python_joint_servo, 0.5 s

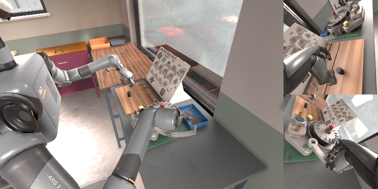R joints 26 52 -37 113 56 -59 -3, 566 -145 124, 6 -3 -100, 63 78 2, 12, tips 17 32 123, 25 61 125, 6 60 125, -13 42 57. L joints 1 47 6 105 70 -76 -37, 511 384 102, -1 1 -100, -71 70 1, 20, tips 17 -21 107, 26 -71 109, 6 -44 75, -13 -40 67. Torso joints 761. Base. Camera 312 -575 702, 24 78 -58, 93 -35 -8
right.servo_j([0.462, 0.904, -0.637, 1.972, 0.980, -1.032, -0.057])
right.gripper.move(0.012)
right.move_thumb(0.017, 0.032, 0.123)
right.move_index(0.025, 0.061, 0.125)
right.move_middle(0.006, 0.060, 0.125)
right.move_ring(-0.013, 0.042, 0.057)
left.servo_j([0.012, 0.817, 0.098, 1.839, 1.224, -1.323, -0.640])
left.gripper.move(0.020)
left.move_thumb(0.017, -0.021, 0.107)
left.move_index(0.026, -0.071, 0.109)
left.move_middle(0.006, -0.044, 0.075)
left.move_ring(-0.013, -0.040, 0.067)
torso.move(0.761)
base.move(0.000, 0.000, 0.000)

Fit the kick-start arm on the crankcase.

right.servo_j([0.448, 0.894, -0.647, 1.958, 0.963, -1.007, -0.067])
right.gripper.move(0.000)
right.move_thumb(0.021, 0.063, 0.110)
right.move_index(0.024, 0.045, 0.119)
right.move_middle(0.006, 0.046, 0.117)
left.move_middle(0.006, -0.044, 0.074)
